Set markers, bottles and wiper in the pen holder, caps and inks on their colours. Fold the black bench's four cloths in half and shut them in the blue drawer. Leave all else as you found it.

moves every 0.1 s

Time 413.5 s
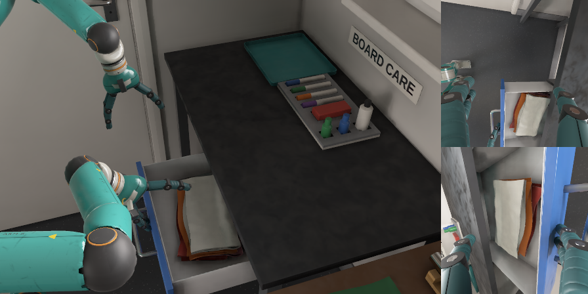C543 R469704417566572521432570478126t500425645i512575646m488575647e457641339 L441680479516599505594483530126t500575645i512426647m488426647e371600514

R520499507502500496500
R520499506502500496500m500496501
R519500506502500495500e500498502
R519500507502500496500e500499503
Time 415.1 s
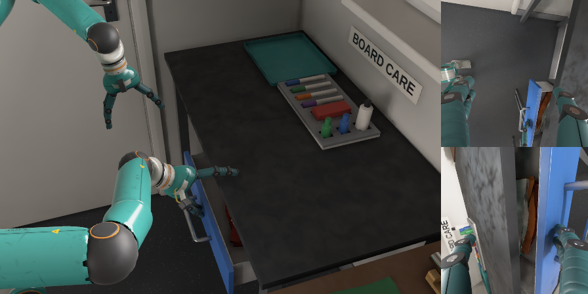C543 R499703427574562524441578481126t500425645i512573647m488573647e457642343 L441680479516599505594483530126t500575645i512426647m488426647e371601514

R514501505m500499500
R512501504
R511501503
R509501503i500498500
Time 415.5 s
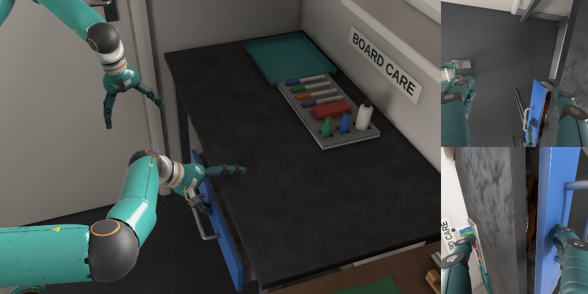C543 R504703429574562524441578481126t500425645i512573647m488573647e456642344 L441680479516599505594483530126t500575645i512426647m488426647e371601514

R508501503
R508500503
R508500503m500499501
R508500503i500498501m500499501
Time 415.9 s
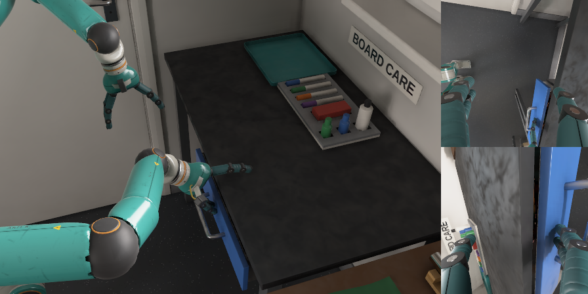C543 R507703430574562524441578481126t500425645i512574646m488574646e456643345 L441680479516599505594483530126t500575645i512426647m488426647e371601514

R507501502
R507501502i500498502
R506501502
hold
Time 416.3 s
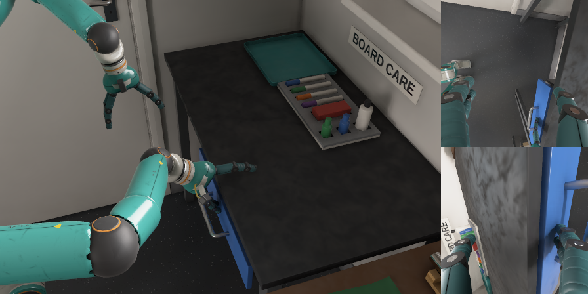C543 R509703431574562524441578481126t500425645i512574647m488574647e456643346 L441680479516599505594483530126t500575645i512426647m488426647e371601514

R502500501
hold
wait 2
R503501501
R504501501i500497501
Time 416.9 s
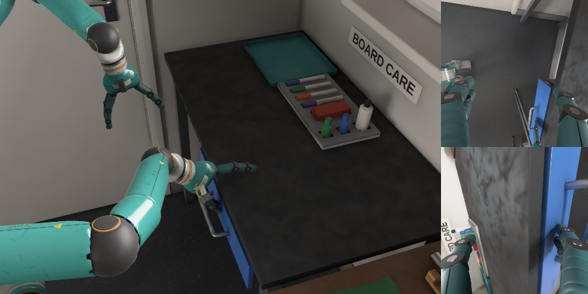C543 R510703431574562524441578481126t500425645i512575647m488574647e456643347 L441680479516599505594483530126t500575645i512426647m488426647e371601514

R505501501
R505501501m500498500
R505500502
R504500502i500497500
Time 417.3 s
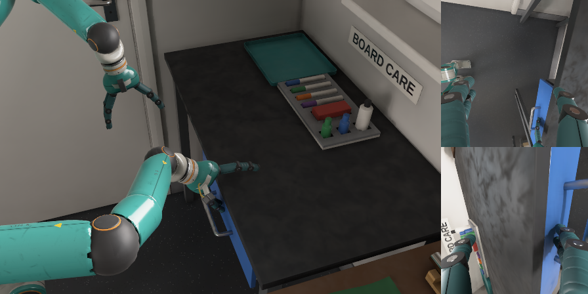C543 R511703431574562524441578481126t500425645i512574647m488574646e456643348 L441680479516599505594483531126t500575645i512426647m488426647e371601514

R505500501
R505500501m500498501
R505500501
R504500501
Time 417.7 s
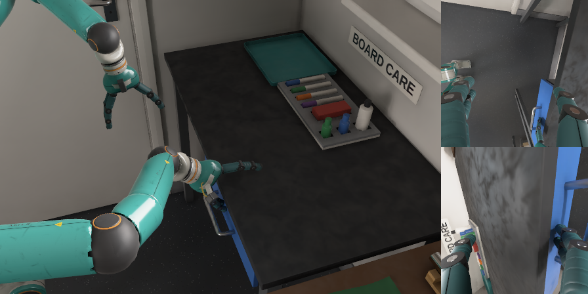C543 R513703432575562524441578481126t500425645i512574646m488574646e456643348 L441680479516599505594483531126t500575645i512426647m488426647e371601514

R503500501
hold
Ri500497502
hold
hold
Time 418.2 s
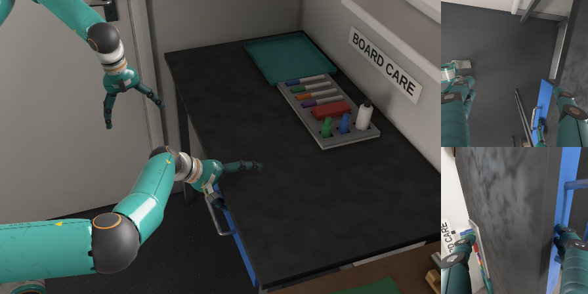C543 R514703432575562524441578481126t500425645i512574646m488574646e456644348 L441680479516599505594483530126t500575645i512426647m488426647e371601514

R502501501
R503501501
R503501501
R503501501m500498501
